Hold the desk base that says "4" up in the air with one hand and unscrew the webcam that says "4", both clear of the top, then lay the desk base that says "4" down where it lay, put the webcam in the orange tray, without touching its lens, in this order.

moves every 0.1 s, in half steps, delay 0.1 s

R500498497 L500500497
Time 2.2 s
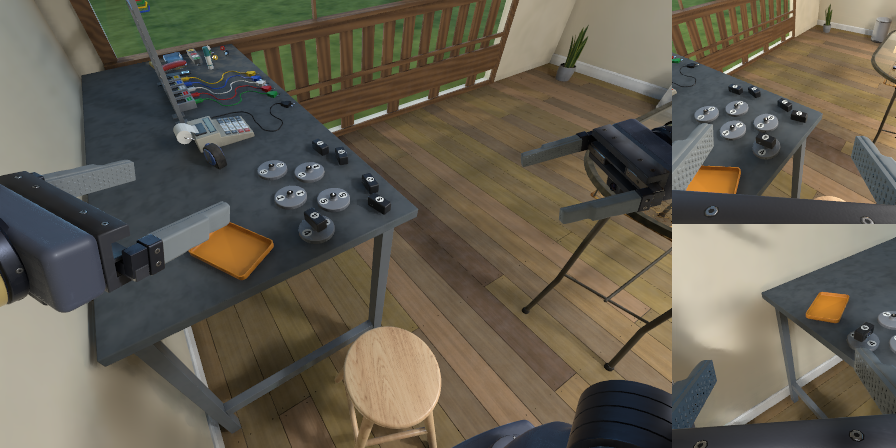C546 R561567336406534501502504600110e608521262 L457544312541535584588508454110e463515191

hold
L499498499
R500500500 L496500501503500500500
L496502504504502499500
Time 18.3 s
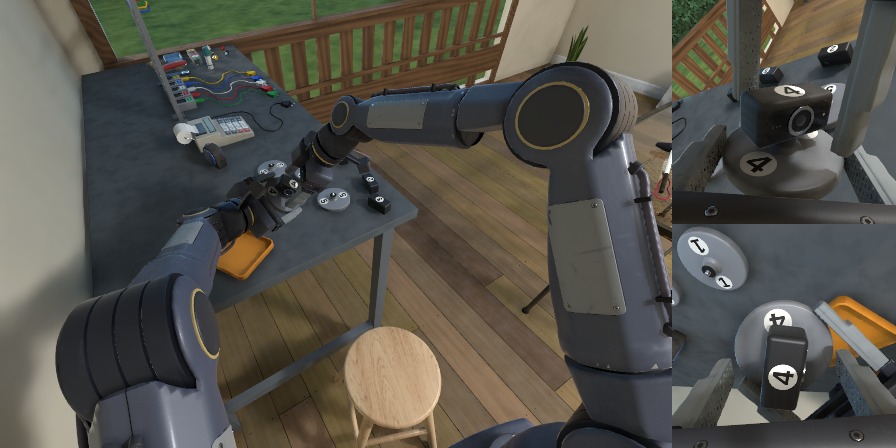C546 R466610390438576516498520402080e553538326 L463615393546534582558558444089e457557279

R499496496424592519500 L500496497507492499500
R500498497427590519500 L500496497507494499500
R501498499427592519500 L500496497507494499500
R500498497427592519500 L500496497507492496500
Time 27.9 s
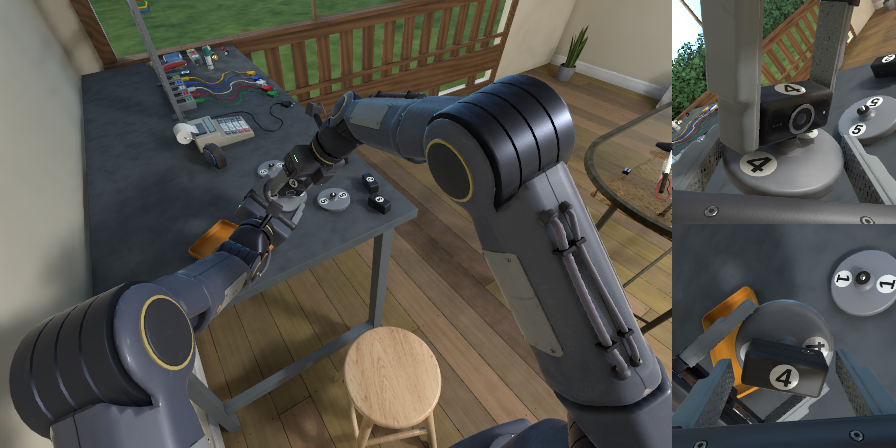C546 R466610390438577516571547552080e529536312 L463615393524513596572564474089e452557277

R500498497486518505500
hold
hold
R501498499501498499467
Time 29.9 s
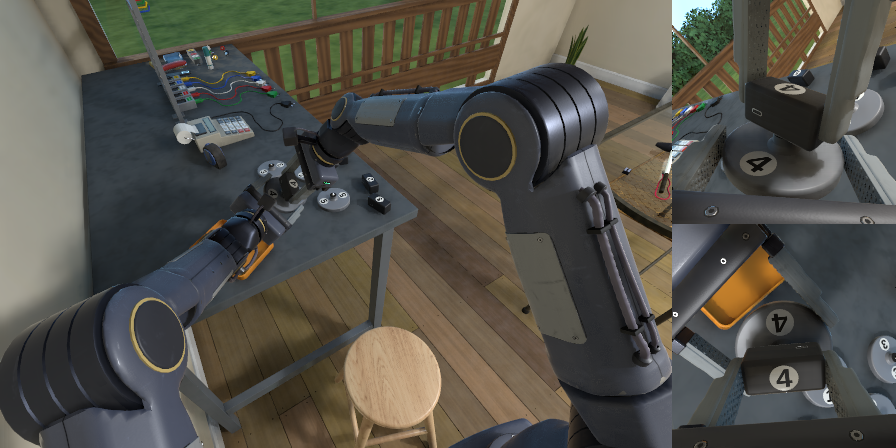C546 R466610390438577517464453581059e537535316 L463615393533522592567563460089e451556276

R500498497574408480500 L502496496496508501500
R500498497574408480500 L501496499497508500500
R500498497574408480500 L501496499496508501500
R502500496573408478500 L503496497496508501500
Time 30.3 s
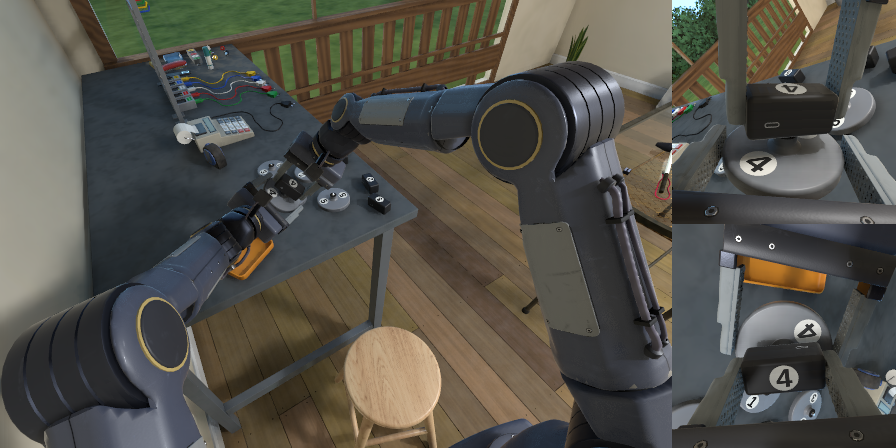C546 R466610390438576517423436506059e542535318 L463615393538526589565561455089e451556276

R502500496573408478500 L503496497496508501500
R500500497571410480500 L502498496496506501500
R500498497574408480500 L500496497494506503500
R500498497573410481500 L500496497494508503500
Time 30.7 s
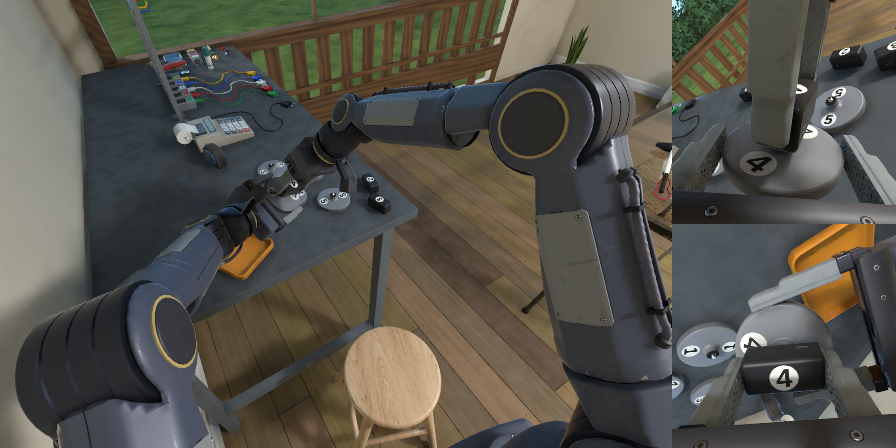C546 R466610390437576516441467427059e547536322 L463615393542530585562559448089e453557277

R500500497571412480500 L500496497497508503500
R500500497576408478500e511510515 L500498497497506503500
R502498496574410480500 L502496496496506501500
R502496496574410480500 L502496496494508503500
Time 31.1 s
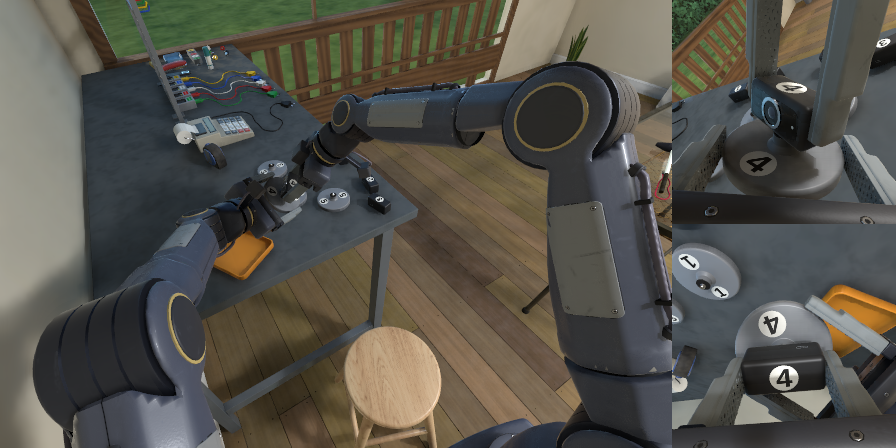C546 R466610390437576516502523403059e552537325 L463615393547534582558558443089e454558278

R502496496574410480500 L500496497494506503500
R503496497573410481500 L500498497496506501500
R502496496574408480500 L500498497496506501500
R502494496568416482500 L497498497496506501500
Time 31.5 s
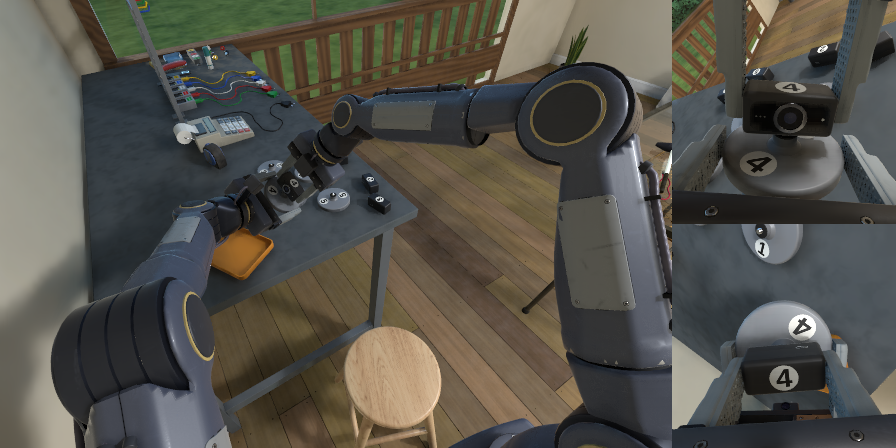C546 R467609390438577516563561452059e557540328 L464615393551538577553557437089e455559279

R502494496541448489500 L497500497496504501500
R502496496513482496500 L497500497
L497500497500498500500
hold
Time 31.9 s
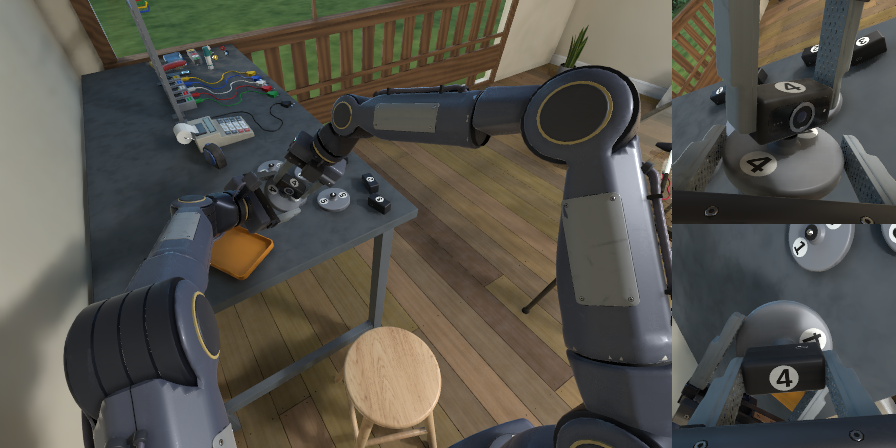C546 R467609390438577516577564491059e560541330 L464615393553540575551555434089e456560280

hold
R500498497499502501511
R497502497499502501521
hold
hold
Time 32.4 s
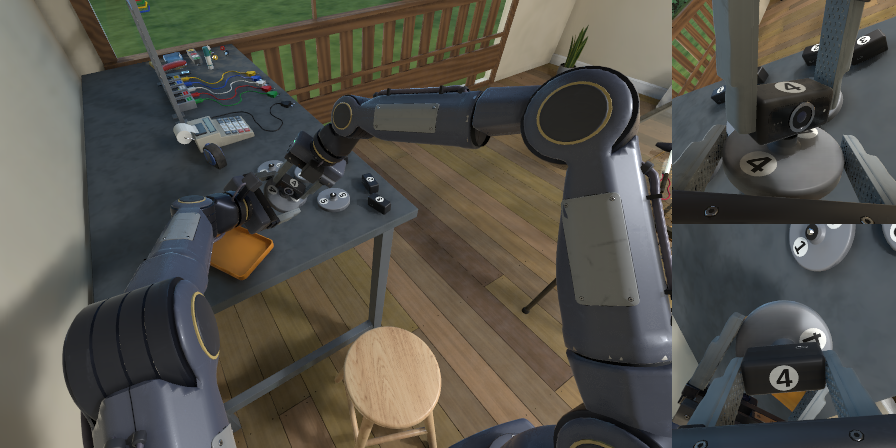C546 R467610390438577516576564491066e560542330 L463615393552540575551556435089e456560280

R500498497
R500498497496506501500
R500498497471536508500 L500496497504498499500
R500498497446566515500 L500496497506494497500
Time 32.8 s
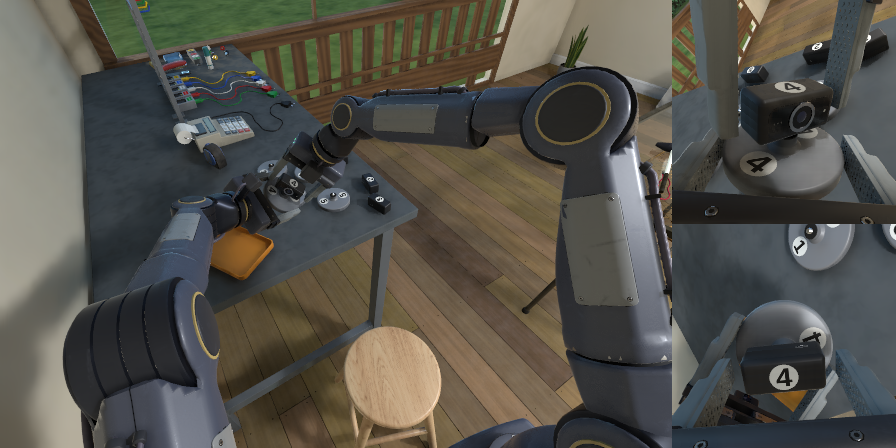C546 R466610390438577516576564489080e560542330 L463615393552540575552555435089e456560280

R499498496434582518500 L500496497506492497500
R500498497433584516500 L499496496506494500500
R500496497432584518500 L499496496507494499500
R500496497433582519500e472490485 L499496499506492497500
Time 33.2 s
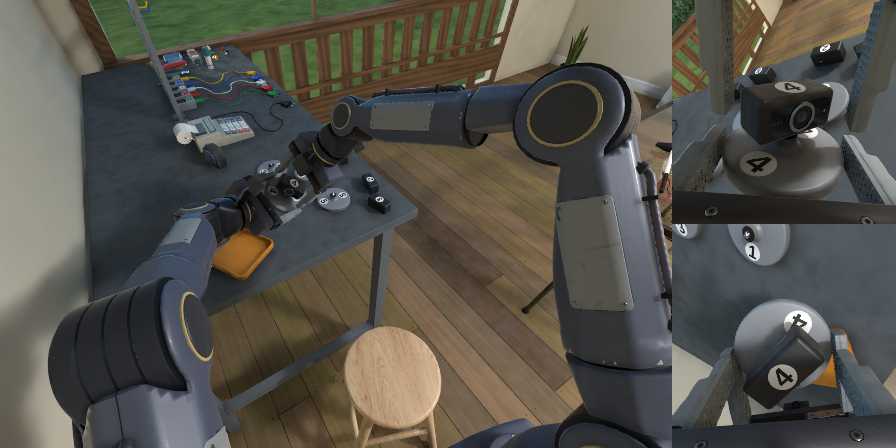C546 R466610390438577516543551425080e556539327 L464615393549537579555558439089e455558279

R500498497432586518500 L500496497506492497500
R500498497432584518500 L500496497507494499500
R500498497433582516500 L500496497507494499500
R500498497432584518500 L500496497506492497500
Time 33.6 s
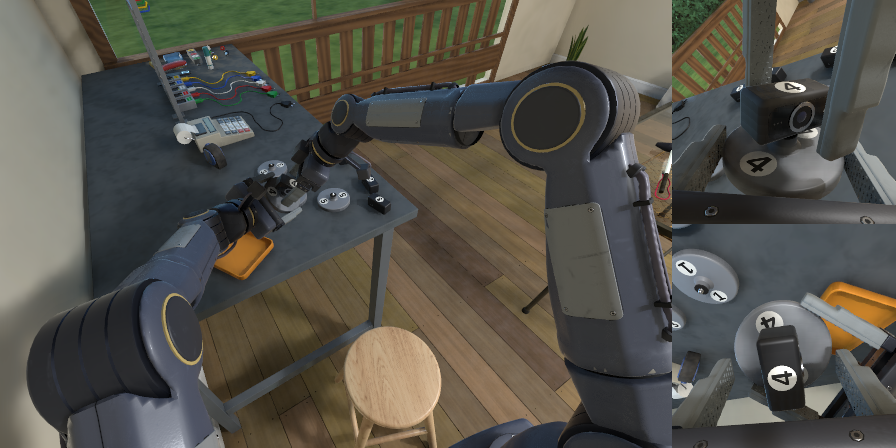C546 R466610390438576517481506402080e551537324 L463615393545533583559559445089e453557277

R500498497433584519500 L500494497506492497500
R501498499432584518500 L500496497507494499500
R500498497432584518500 L500498497507494499500
R500498497432584518500 L499498496506492497500
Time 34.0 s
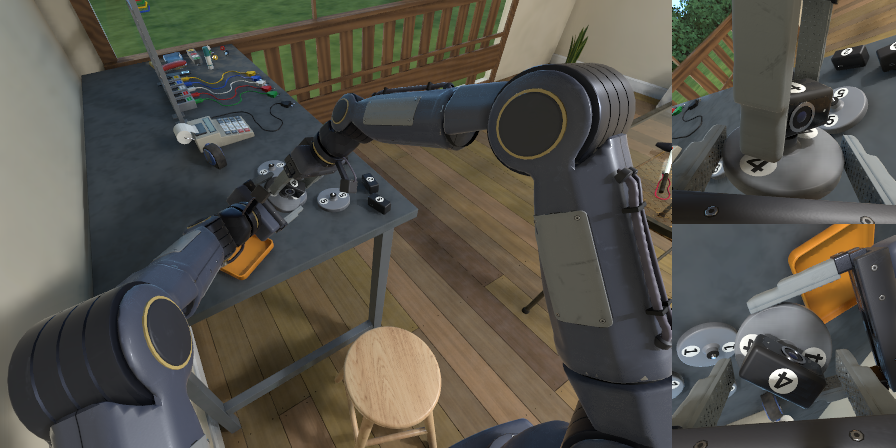C546 R467610390438576516431456442080e546535321 L463615393541528587562561451089e452557276

R500498497433584516500 L500496497504492499500
R500498497433584516500 L500494497506494500500
R500498497433584519500 L500496497507494499500
R500498497433586519500 L500496497509494497500
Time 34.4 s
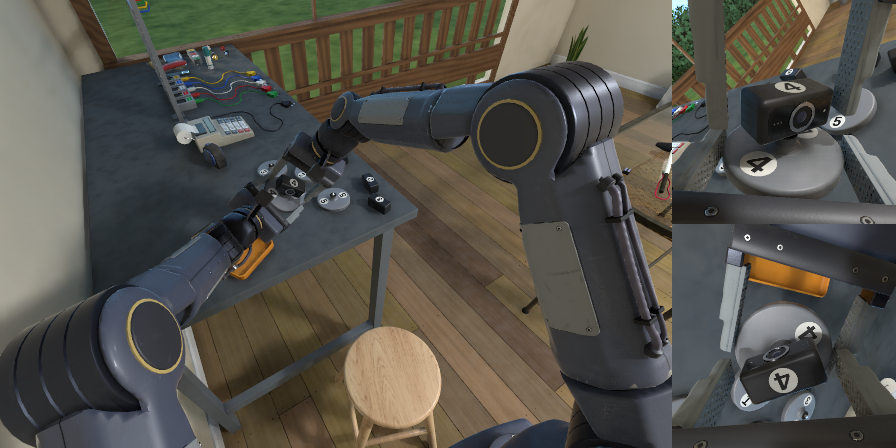C546 R466610390438577516426436520080e541535318 L463615393536525590565562457089e450556275

R500498497434586515500 L501496499506494497500
R500498497436588511500 L500496497506492497500
R501500499436588508500 L500494497507492499500
R500498497433588508500 L500496497507494499500
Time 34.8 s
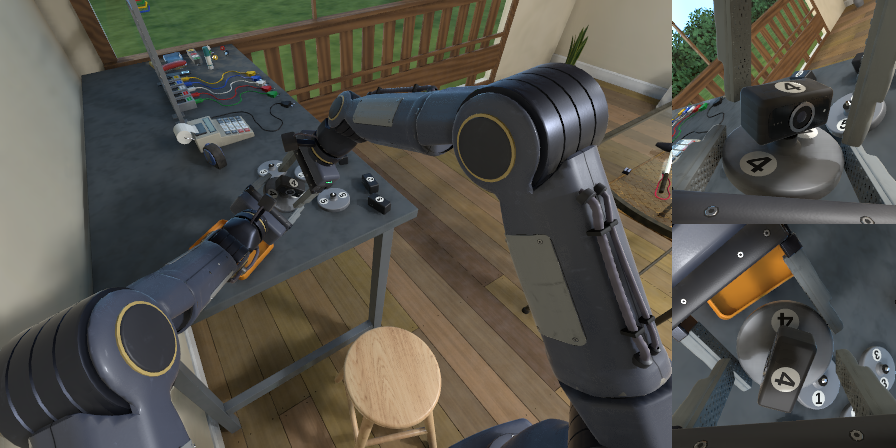C546 R466610390441579518469457585080e535534314 L463615393531520593569563463089e449557275

R502498496430586508500 L501496499507494499500
R502498496430586508500e460528502 L501498499506492497500
R500500497429584506500 L503496497506494497500
R499500496428582508500 L502496496506494500500
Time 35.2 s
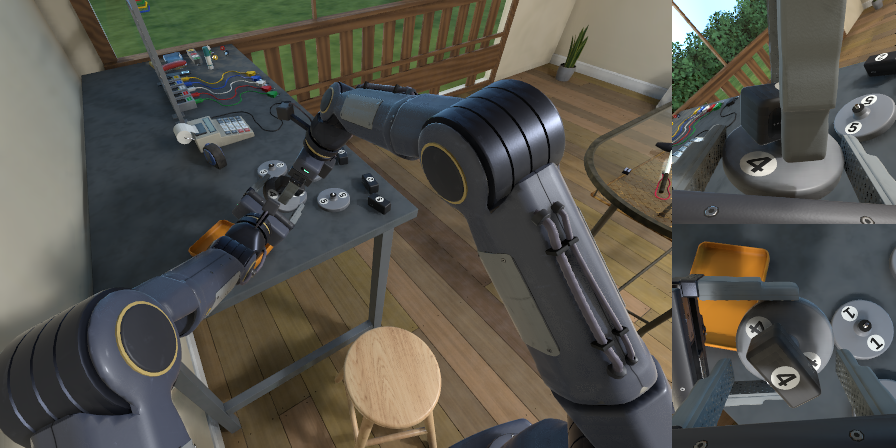C546 R467610390446584512532507594080e527538313 L463615393526515595571564470089e449557275

R502498496425580510500
R502498496429576512500 L500498497501498499500
R501498499454548507500 L500498497501500499500
hold
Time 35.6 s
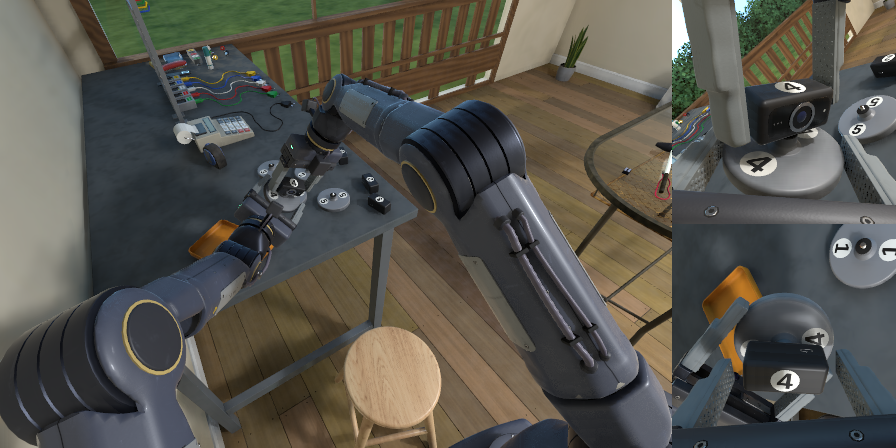C546 R467610389444583498574551543080e525544318 L463615393524513596572564474089e450557276

hold
hold
R502498496493510501500
R502498496484518504467e485510495
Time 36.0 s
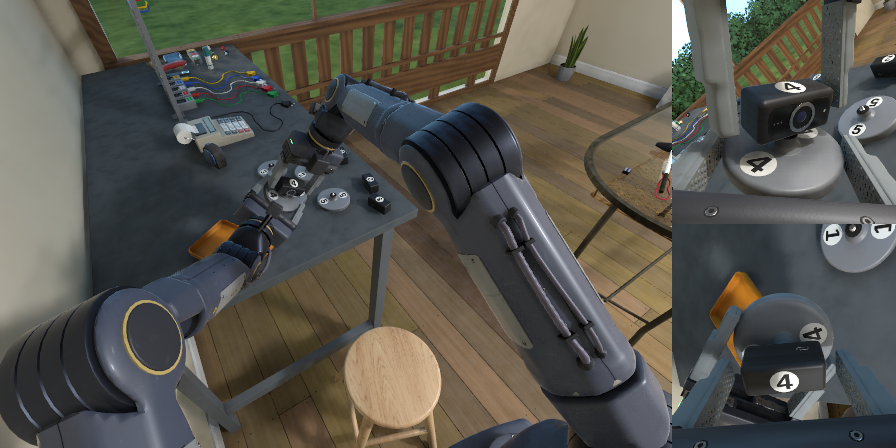C546 R466610389443582496576555535080e525545319 L463615393524513596572564474089e450557276

R502498496490514504500
R499498496
hold
hold
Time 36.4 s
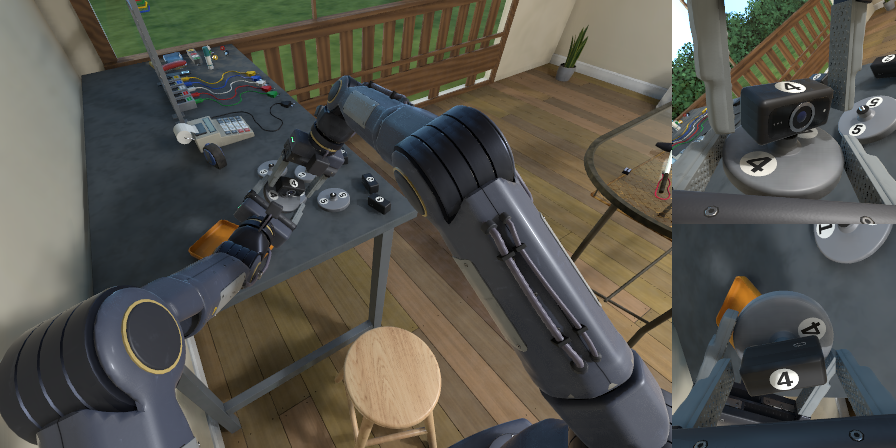C546 R466610389441581496578558524079e523545317 L463615393524513596572564474089e450557276

hold
R500498497504494499500
R502498496529464492500 L501496499499502501500
R503498497556432486500 L501498499496506501500
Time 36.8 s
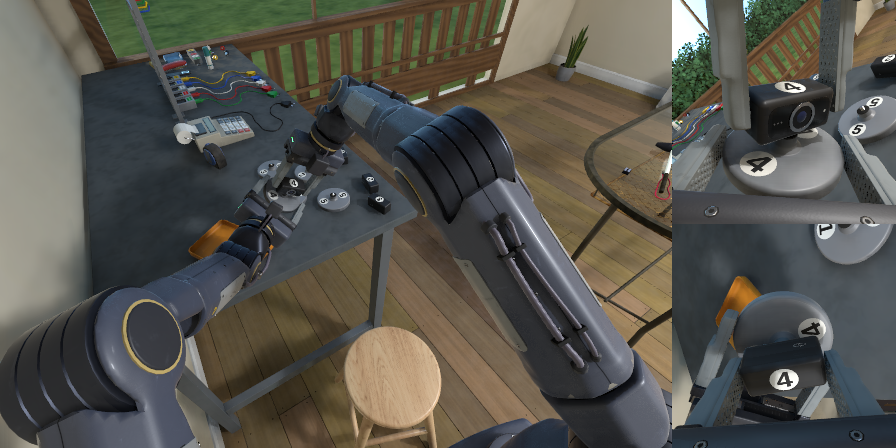C546 R467610389441581496578558526062e523545318 L463615393524513596572564474089e450557276

R500498497568418482500 L500496497496506501500
R500498497568414482500e485490475 L500496497496506501500
R501496499568412482500 L503496497496508501500
R501498499570412481500 L503498497494508500500
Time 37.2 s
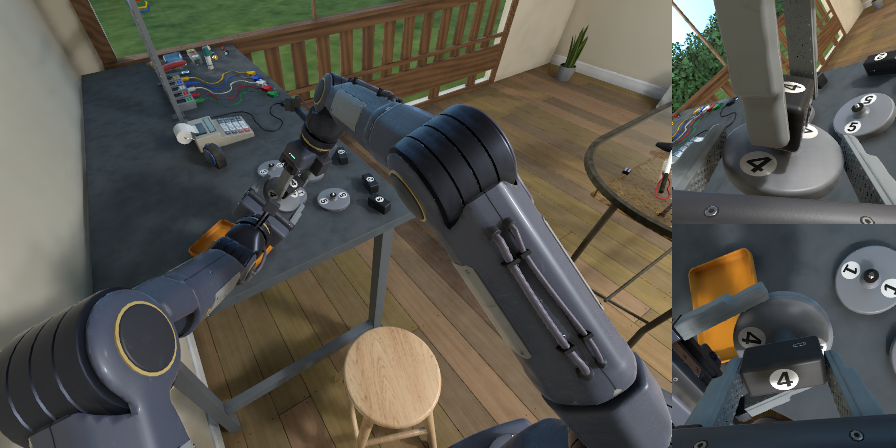C546 R467610389452587506550522584062e521543313 L463615393528516595570564469089e449557275

R501498499568414482500 L503498497496506501500
R501496499567414484500 L501496499496506501500
R501496499568412482500 L501496499496506501500
R500496497570412481500 L501498499496506501500
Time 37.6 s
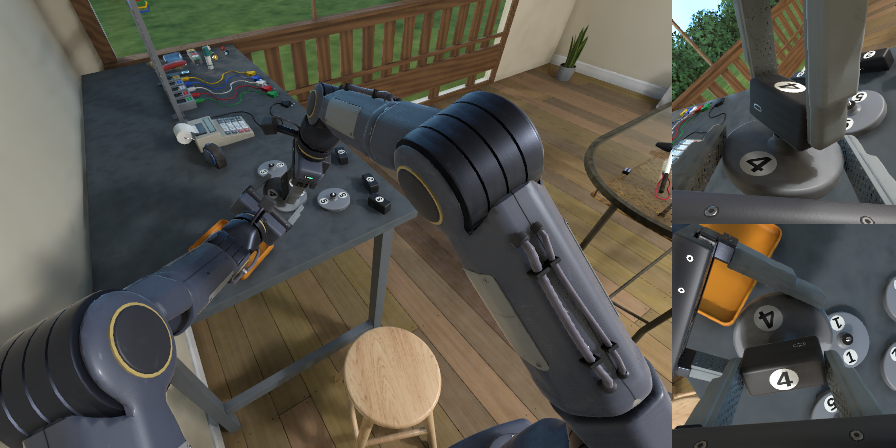C546 R467610390455587522488470595062e523536307 L463615393532520592568563462089e448557275

R500496497570412481500 L501498499496506501500
R500496497567412481500 L501498499494506503500
R501496499567414481500 L503498500494506503500
R500496497570412481500 L503498500496506501500
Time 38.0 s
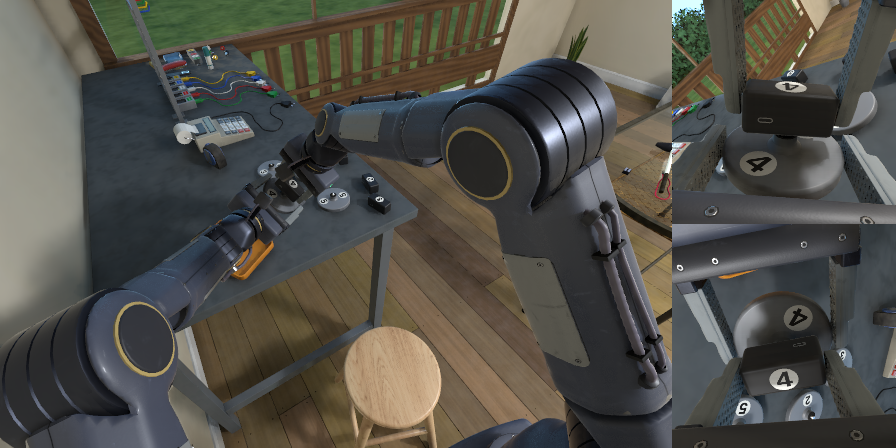C546 R467610390448578535434437541062e533530308 L463615393537525590565562456089e449557275

R502498496569412480500 L501498499496506501500
R500498494567414481500 L501496499496506501500
R500498494567414481500 L501496499496506501500
R500498494569412480500 L501496499496506501500
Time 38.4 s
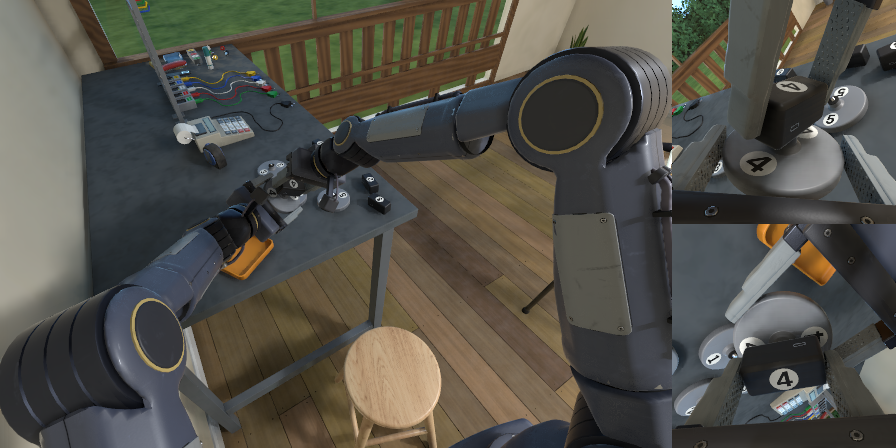C546 R466609390434567535425448460062e551531318 L463615393541529586562561450089e451557276

R502498493567414481500 L501498499496504501500
R502496493570412481500e542540542 L500498497496506501500
R502496493571412483500 L500496497496506501500
R502496493568414482500 L497498497496506501500
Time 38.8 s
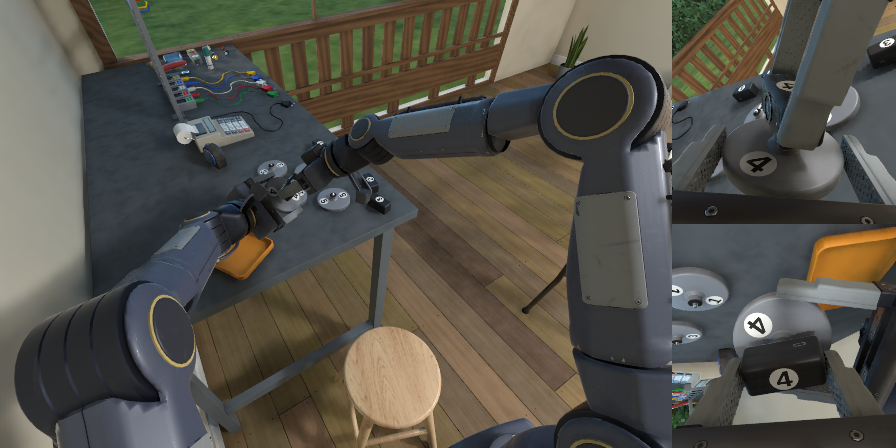C546 R466609390425562522467494406061e563539328 L464615393545533583559559445089e452557277

R503496492568414482500 L499498499496506501500
R504496493566418482500 L497498497496506501500
R503498494540450490500
R501498499514482498500
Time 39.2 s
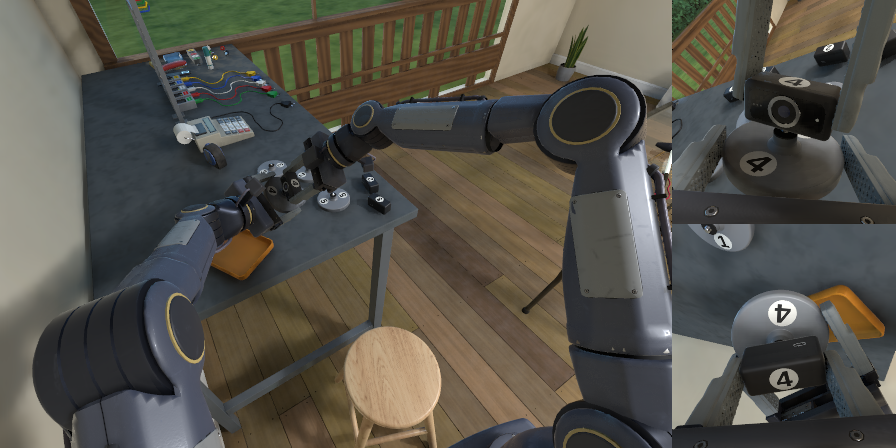C546 R467609389424565506531543415061e567547334 L463615393548536580555558440089e454558278

R500496497503498500500
hold
hold
R506492497 L500498497
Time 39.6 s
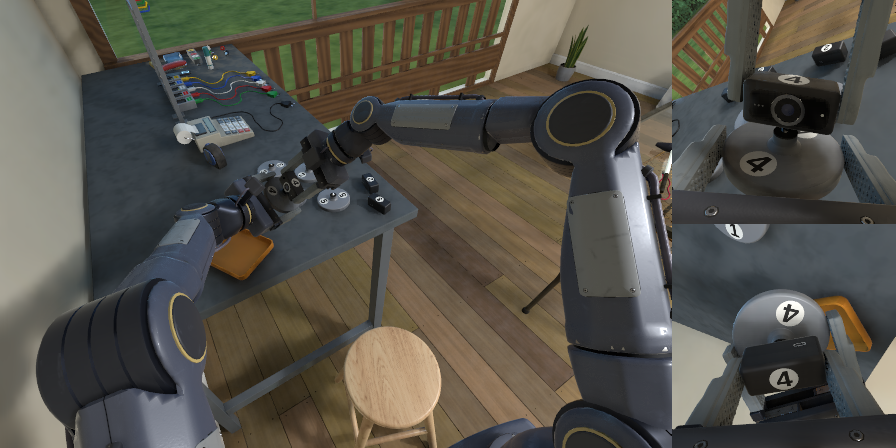C546 R467608389425566504538548421061e567547335 L463615393548537579555558440089e454558278

R511484495 L500498497499498499500
R516478493 L506500497495494494500
R517476495 L509504497492488488500
R517478506 L513512499485478484500
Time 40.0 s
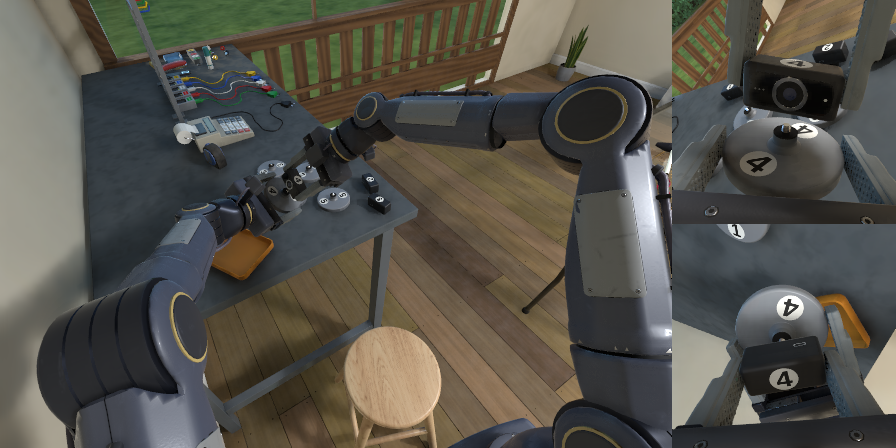C546 R469606389425566504537548420061e568546334 L464616393548537580558555440089e454558278

R515482519 L518518499479472478500
R512488530 L523520501477468475500
R506492536 L523522498471464472500
R505494534 L524524497470462471500
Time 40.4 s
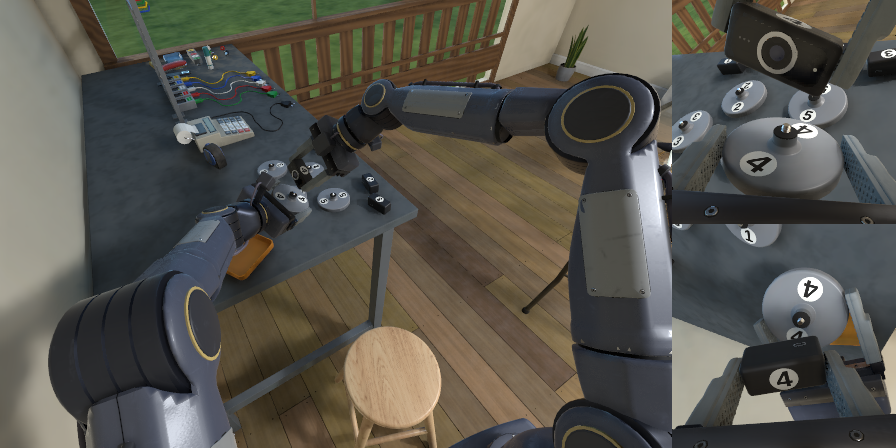C546 R472602393425566504537548420061e569546334 L468620394538543582576537446089e459555279

R505496528 L526524498471462472500
R502496523 L526526498475466474500
R501496518 L528528498479472478500
R500494514 L530536497486482485500
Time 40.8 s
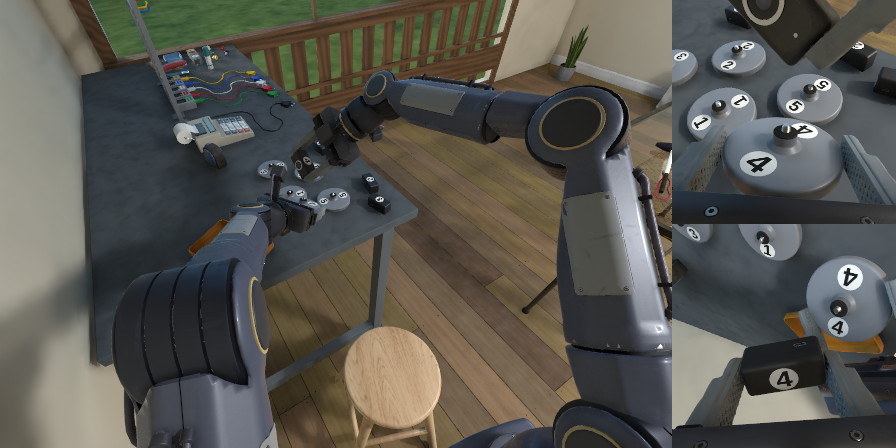C546 R473602400425566504537547420061e566550337 L473626394525554580593508465089e470553280

R500496508 L534538498495492494500
R500498503 L524538497499498499500
L511532495
L503526492
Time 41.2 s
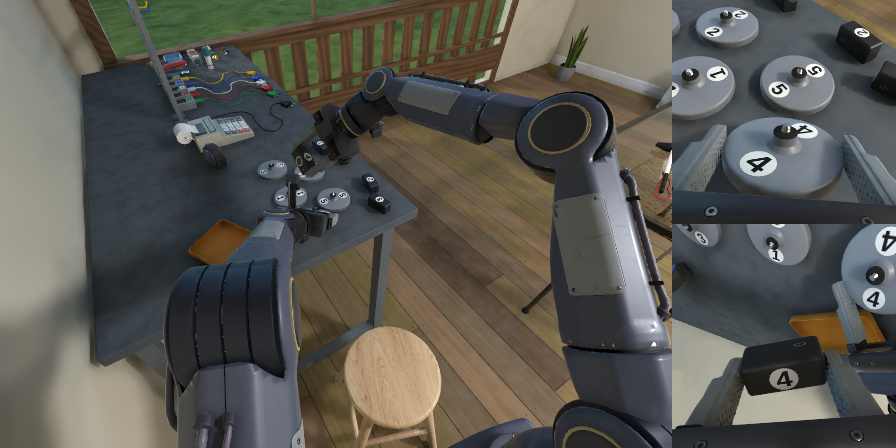C546 R474602403425566504537548420061e565552338 L480635394522558579596500473089e475557283

L502520490
R500496497 L496514490
L496516490
L497516491
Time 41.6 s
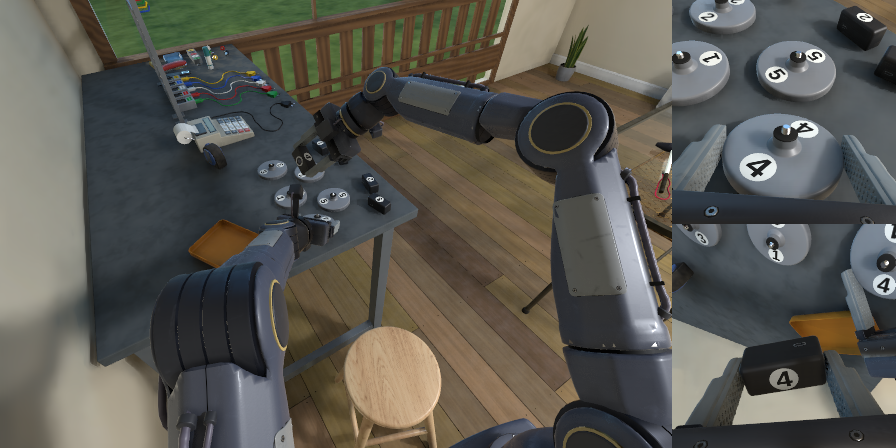C546 R474601403425566504537548420061e565552338 L480639393522557579596500473090e471559284

L497514491
L499508493
L500504494499498499510
L499502496499498499507
